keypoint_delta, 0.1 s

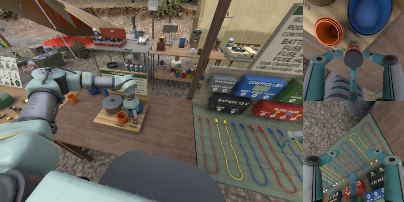R 464 326 109, 0 100 0, -13 0 99, 77, tips 0 -47 147, 41 24 146, -40 23 146. L -121 535 414, 0 100 0, 56 0 83, 58, tips 0 37 146, 32 -18 146, -32 -18 146. Base. Head 13 45. Camera 672, 0 71 70, 100 0 0

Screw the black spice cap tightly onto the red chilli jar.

R500500500501500496500500505t500500500i501500500m500500500 L500501501454499495546499503t500489501i490505501m509506501 B500500500 E499500
